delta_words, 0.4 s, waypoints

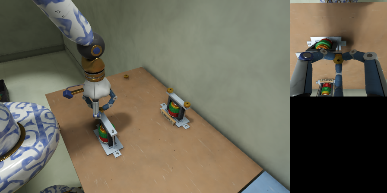R -133 478 485, 0 100 1, -5 -1 100, 20, tips 0 -19 132, 16 9 132, -15 9 131. Base. Camera 1430, 4 64 77, 100 -6 0

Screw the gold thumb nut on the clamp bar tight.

R right 0 cw 53 close 15t500507495i491495494m509494494 B500499500
